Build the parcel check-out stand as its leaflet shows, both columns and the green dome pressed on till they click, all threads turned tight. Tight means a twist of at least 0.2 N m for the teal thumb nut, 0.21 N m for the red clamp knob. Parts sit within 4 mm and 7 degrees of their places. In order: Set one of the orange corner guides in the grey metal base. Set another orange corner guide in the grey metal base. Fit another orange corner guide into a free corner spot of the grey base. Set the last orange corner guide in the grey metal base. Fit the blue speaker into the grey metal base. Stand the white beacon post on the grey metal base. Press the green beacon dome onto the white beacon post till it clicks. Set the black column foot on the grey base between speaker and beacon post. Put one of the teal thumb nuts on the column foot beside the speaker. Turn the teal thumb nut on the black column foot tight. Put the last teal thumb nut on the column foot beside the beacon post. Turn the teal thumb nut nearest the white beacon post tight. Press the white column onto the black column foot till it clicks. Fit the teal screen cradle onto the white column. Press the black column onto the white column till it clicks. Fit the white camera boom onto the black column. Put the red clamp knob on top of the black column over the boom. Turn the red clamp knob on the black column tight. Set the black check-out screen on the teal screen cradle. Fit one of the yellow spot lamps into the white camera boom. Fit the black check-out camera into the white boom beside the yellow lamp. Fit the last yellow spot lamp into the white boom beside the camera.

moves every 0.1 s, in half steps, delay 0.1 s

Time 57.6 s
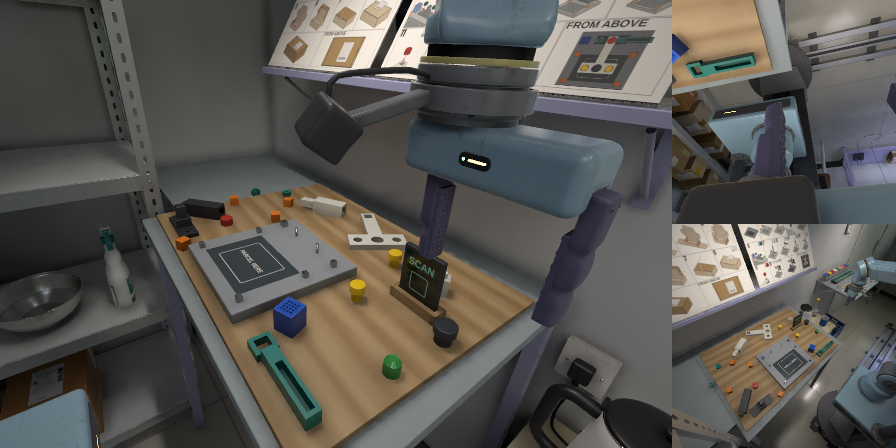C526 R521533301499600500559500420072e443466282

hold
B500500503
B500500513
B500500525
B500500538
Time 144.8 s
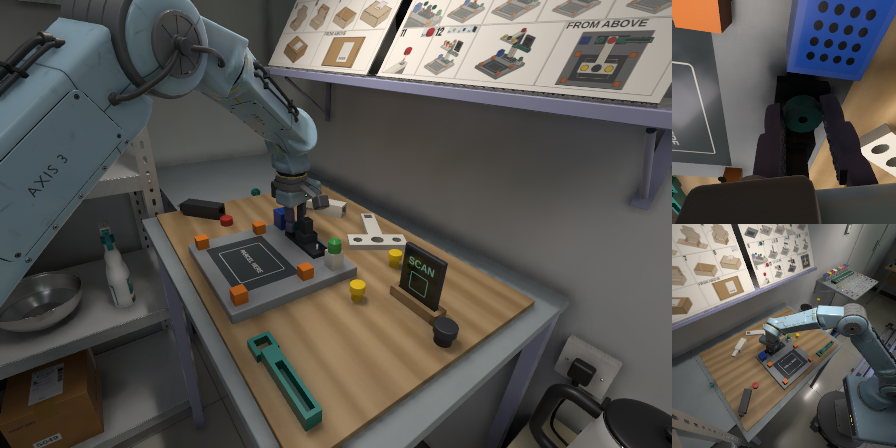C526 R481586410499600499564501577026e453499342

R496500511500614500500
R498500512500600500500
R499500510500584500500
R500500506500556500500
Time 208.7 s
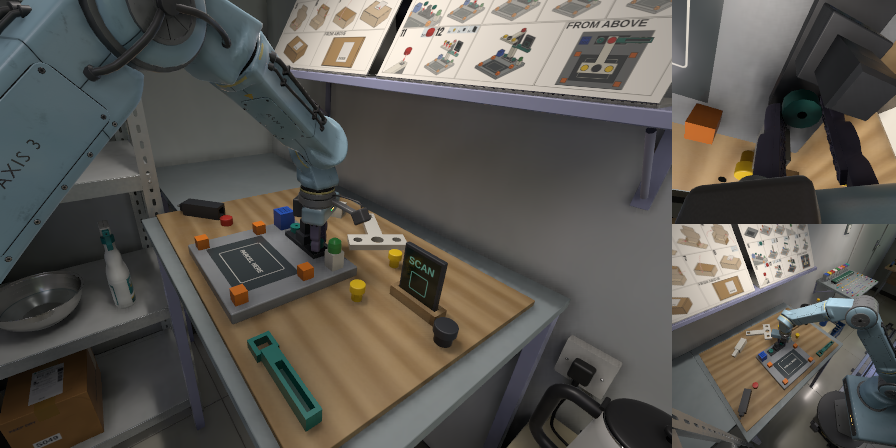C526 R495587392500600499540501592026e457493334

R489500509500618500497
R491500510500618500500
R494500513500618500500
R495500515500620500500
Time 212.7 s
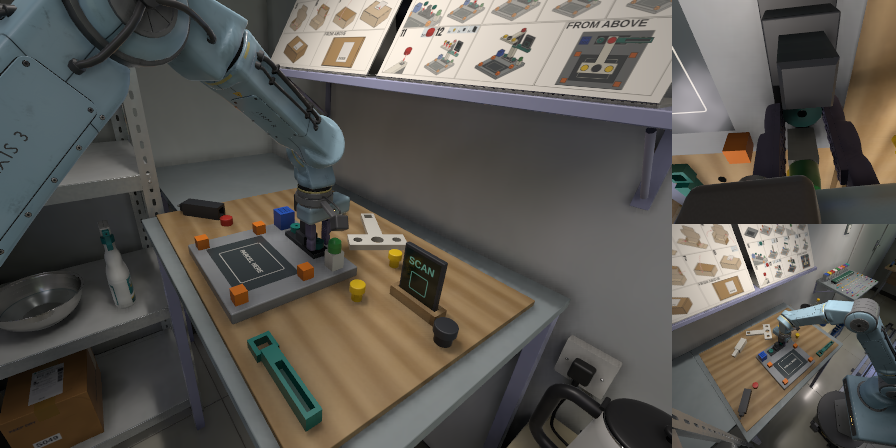C526 R493587392500600500580501560027e452492337

R494500513500620500500
R496500513500614500505
R498500506500542500500
R498500493500448500500
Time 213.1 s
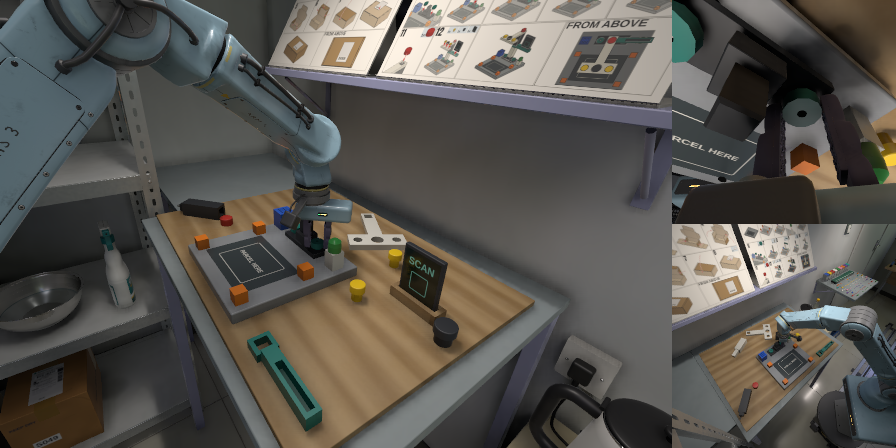C526 R492587395500600499599500484026e444494343

R500500487500392500500
R502500486500382500500
R506500487500380500500e532492473
R508500488500382500500e531496476
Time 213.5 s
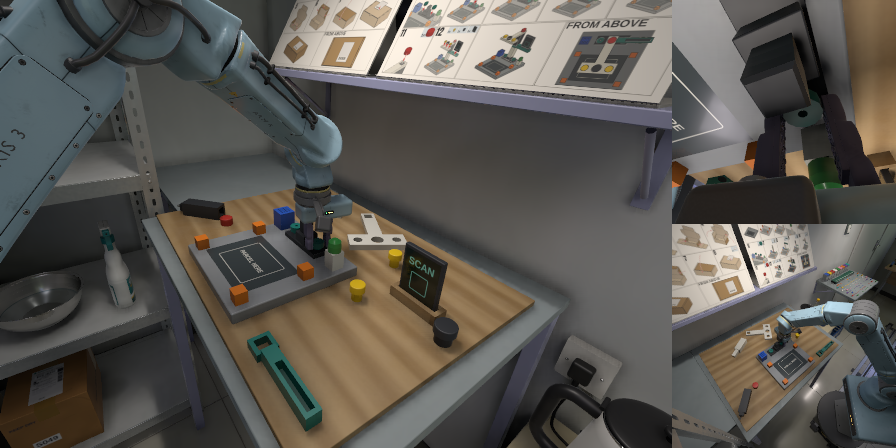C526 R493587392500600499583501556030e450493338

R513500494500386500500
R516500497500388500492
R508500501500446500500
R497500503500536500500
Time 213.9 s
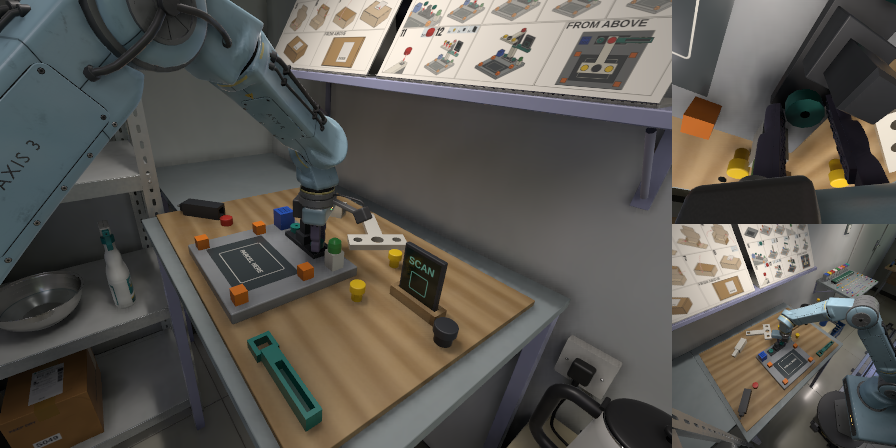C526 R496587391500600499517501598028e457492333

R489500503499596502500
R488500504500614500500
R489500507500616500500
R491500510500616500500
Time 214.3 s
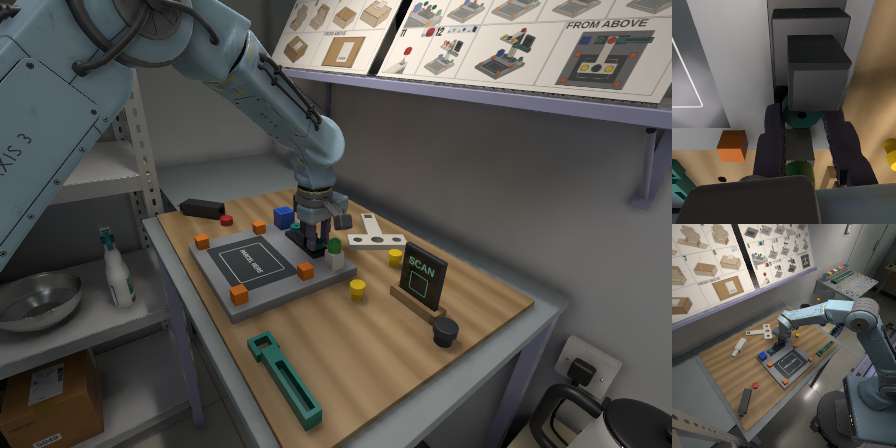C526 R494587392500600499575501566026e453493336

R494500511500618500500
R496500511500618500500e459514535
R498500508500574500506e471510524
R497500497498482499500
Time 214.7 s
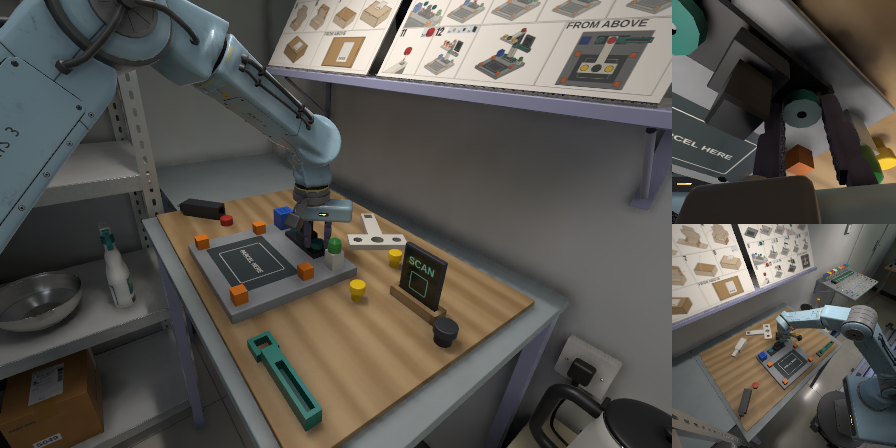C526 R492587395500600500599500488026e445494342

R500500487498410499500
R504500487500384500500
R506500487500382500500
R510500489500384500500
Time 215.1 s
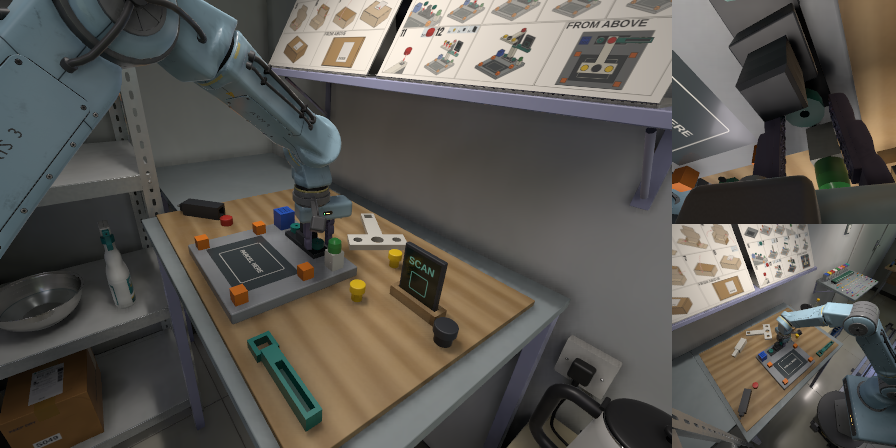C526 R493587393500600499587501549032e448493339

R513498492500386500500
R514500496500388500500
R511500499500416500492
R501500503499500502500
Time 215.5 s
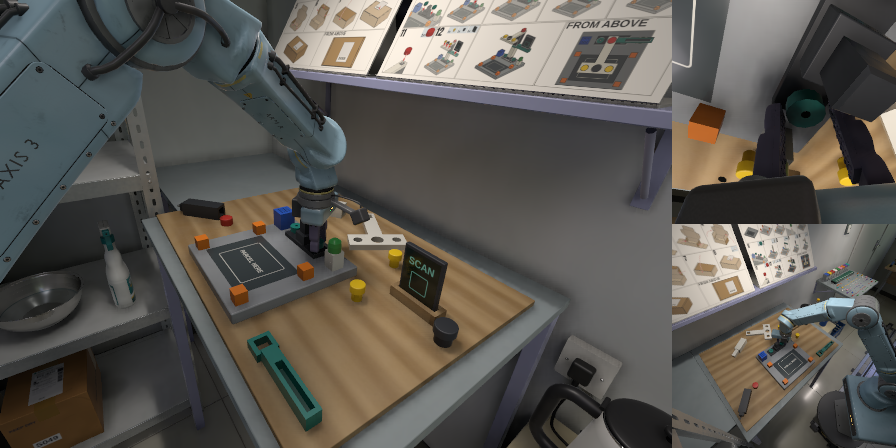C526 R495587391500600499522501597032e457492333

R492500506501578503500
R487500506500610500500e460498527
R487500506500616500500e455500529
R491500508500618500500
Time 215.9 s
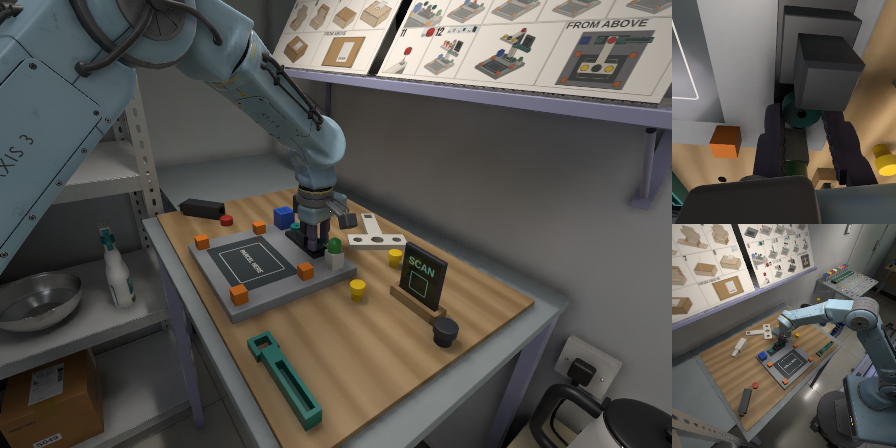C526 R494587392500600499569501572026e454492336

R492500510500614500500
R495500509498596499500
R498500508498572499500
R499500504500540500500
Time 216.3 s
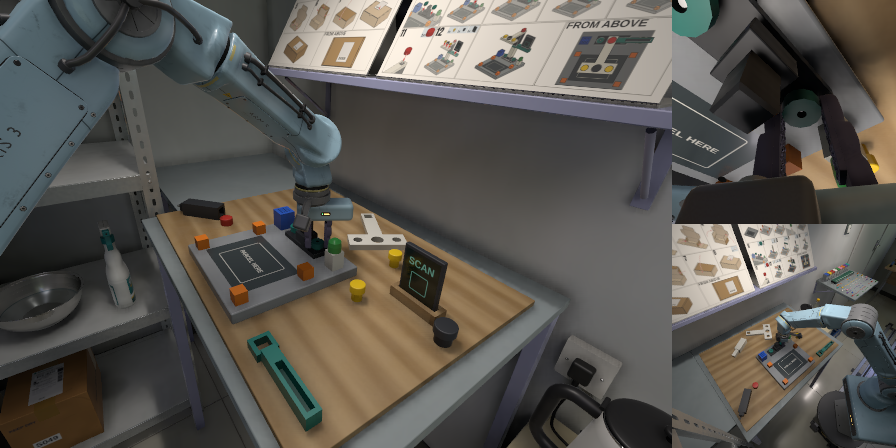C526 R492587394500600499600500504026e446494341

R499500502500514500500
R500500500500502500500
hold
R501500498500492500506
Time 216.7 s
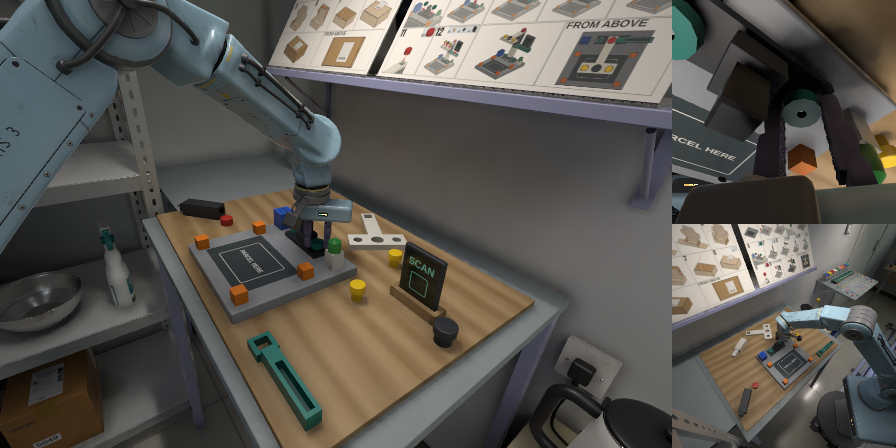C526 R492587395500600499600500492026e445494343

R500500494500456500500
R499500489500416500500
R502500486500398500500
R506500487500394500500
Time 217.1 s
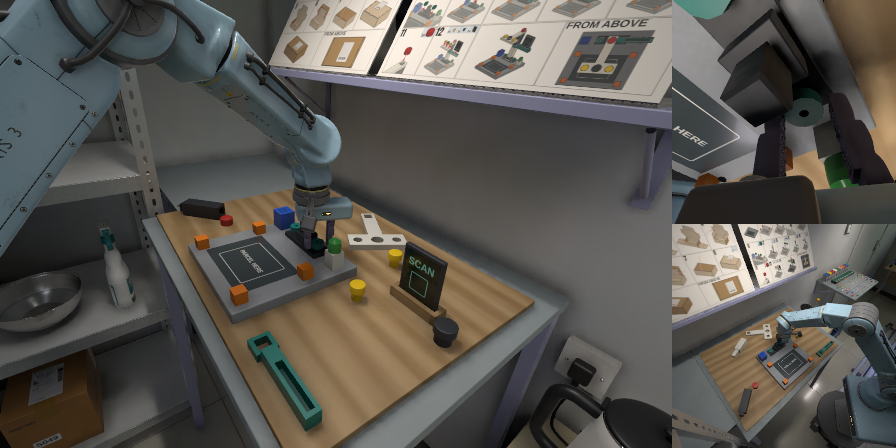C526 R492587393500600499594501534032e447493340

R509500490500394500500
R513500494500394500500
R514500496500394500500e532502481
R513500500502412501492e526504485
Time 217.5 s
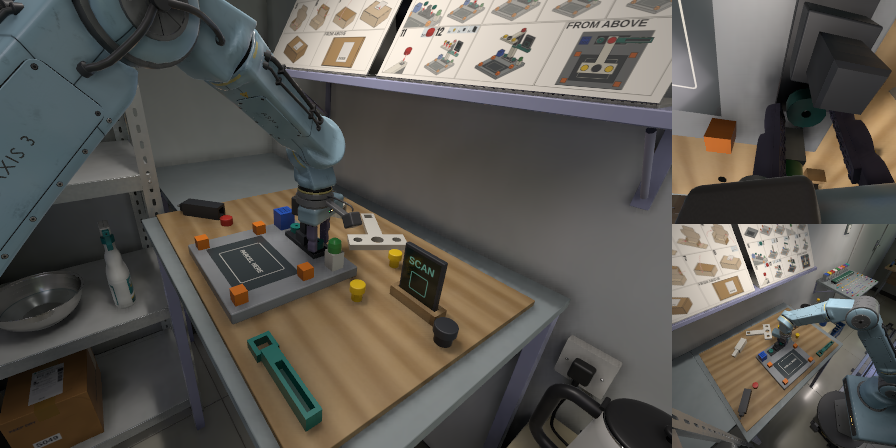C526 R495587391500600499542501591032e455492334

R503500503502484501500
R494500504500566500500
R485500506500606500500
R487500506500612500500
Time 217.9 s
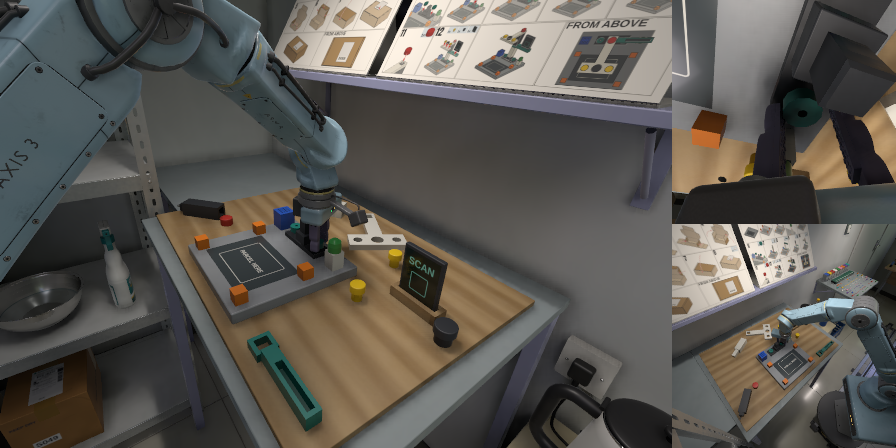C526 R495587392500600499548501588032e456493334

R491500510500616500500
R492500512500616500500
R494500513500620500500
R496500513500612500505e462514534
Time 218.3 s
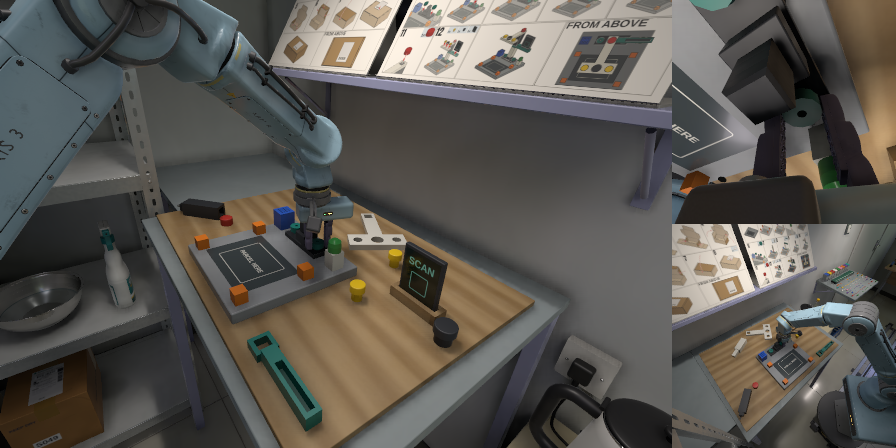C526 R493587393500600500595500530026e448493339

R498500506500540500500
R498500493500444500500
R503500484500394500500
R505498485500382500500
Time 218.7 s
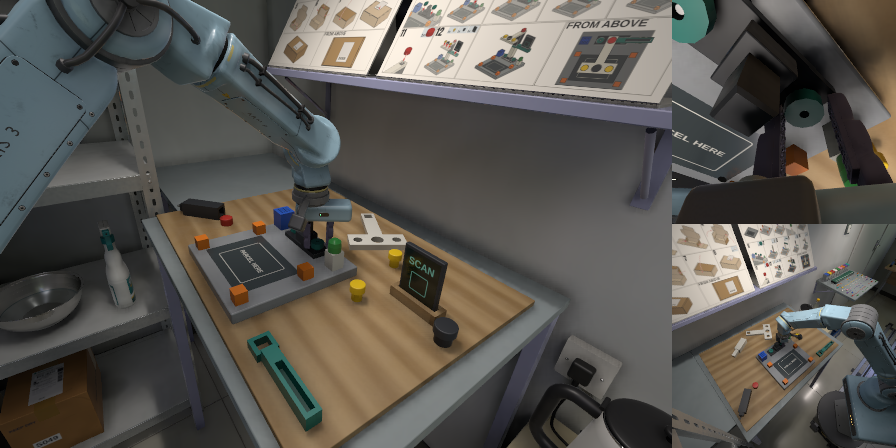C526 R492587394500600500599501515031e445494342

R508500488500382500500
R512500489500386500500
R515500494500388500500
R515500499500390500493
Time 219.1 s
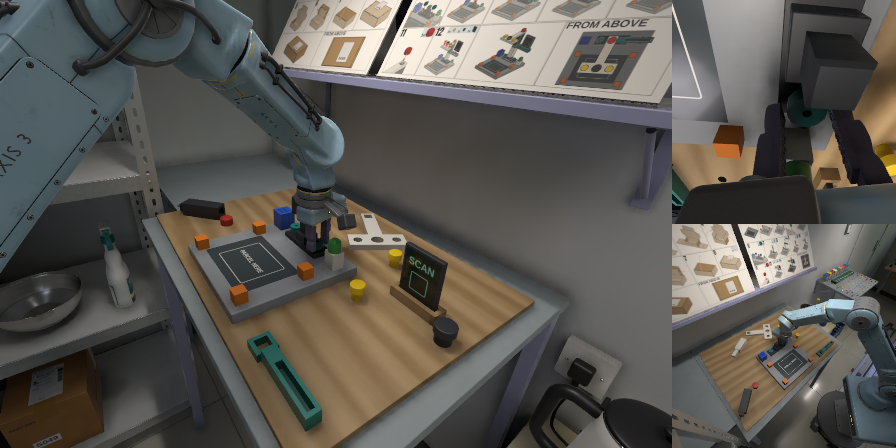C526 R494587391500600499552501586031e454492335

R508500501500446500500
R497500503500538500500e484500511
R489500503500596500500
R488500504500612500496
